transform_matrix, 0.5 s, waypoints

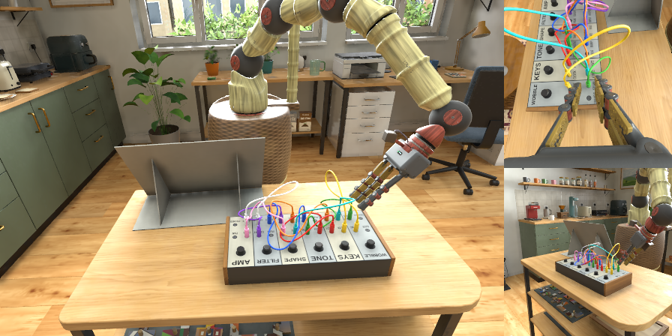R 585 294 126, 0 -62 -79, -100 0 0, 26. Base. Camera 1210 -8 576, -88 1 -48, 3 100 -4
matrix: -0.003 -1.000 -0.004 0.585 -0.788 0.005 -0.616 0.294 0.616 0.001 -0.788 0.126; gripper: 0.026
base: 0.000 0.000 0.000

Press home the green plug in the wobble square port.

matrix: -0.002 -1.000 -0.005 0.585 -0.787 0.005 -0.617 0.292 0.617 0.002 -0.787 0.122
